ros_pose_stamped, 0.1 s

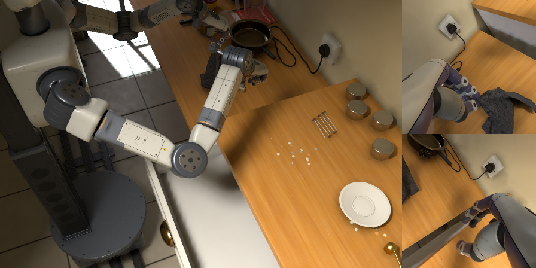R 634 -158 1021, 0 0 -100, 88 47 0, 30, tips 15 24 125, 24 69 126, 6 70 126, -10 40 66, -21 39 59. L 626 81 1009, 1 0 -100, -97 26 -1, 0, tips 16 -35 125, 25 -48 125, 6 -47 124, -10 -43 56, -22 -42 51. Camera 134 -984 2004, 22 56 -80, 93 -37 0
right_pose: {position: {x: 0.6341, y: -0.1583, z: 1.0214}, orientation: {x: -0.517, y: -0.856, z: -0.001, w: 0.000}}
right_gripper: {position: 0.0301}
right_thumb: {thumb_x: 0.0151, thumb_y: 0.0242, thumb_z: 0.1249}
right_index: {index_x: 0.0236, index_y: 0.0690, index_z: 0.1256}
right_middle: {middle_x: 0.0063, middle_y: 0.0695, middle_z: 0.1256}
right_ring: {ring_x: -0.0099, ring_y: 0.0402, ring_z: 0.0658}
right_little: {little_x: -0.0212, little_y: 0.0391, little_z: 0.0591}
left_pose: {position: {x: 0.6259, y: 0.0813, z: 1.0090}, orientation: {x: -0.608, y: 0.794, z: -0.002, w: 0.004}}
left_gripper: {position: 0.0000}
left_thumb: {thumb_x: 0.0160, thumb_y: -0.0348, thumb_z: 0.1247}
left_index: {index_x: 0.0247, index_y: -0.0482, index_z: 0.1251}
left_middle: {middle_x: 0.0058, middle_y: -0.0468, middle_z: 0.1242}
left_ring: {ring_x: -0.0104, ring_y: -0.0427, ring_z: 0.0559}
left_little: {little_x: -0.0219, little_y: -0.0420, little_z: 0.0509}

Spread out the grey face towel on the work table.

right_pose: {position: {x: 0.6228, y: -0.1299, z: 0.9934}, orientation: {x: -0.483, y: -0.876, z: -0.001, w: 0.000}}
right_gripper: {position: 0.0303}
right_thumb: {thumb_x: 0.0153, thumb_y: 0.0243, thumb_z: 0.1251}
right_index: {index_x: 0.0236, index_y: 0.0691, index_z: 0.1256}
right_middle: {middle_x: 0.0061, middle_y: 0.0703, middle_z: 0.1262}
right_ring: {ring_x: -0.0099, ring_y: 0.0401, ring_z: 0.0655}
right_little: {little_x: -0.0209, little_y: 0.0390, little_z: 0.0591}
left_pose: {position: {x: 0.6111, y: 0.1120, z: 0.9680}, orientation: {x: -0.608, y: 0.794, z: -0.001, w: 0.000}}
left_thumb: {thumb_x: 0.0214, thumb_y: -0.0782, thumb_z: 0.1007}
left_index: {index_x: 0.0166, index_y: -0.0286, index_z: 0.1145}
left_middle: {middle_x: 0.0039, middle_y: -0.0297, middle_z: 0.1129}
left_ring: {ring_x: -0.0107, ring_y: -0.0430, ring_z: 0.0557}
left_little: {little_x: -0.0213, little_y: -0.0412, little_z: 0.0512}
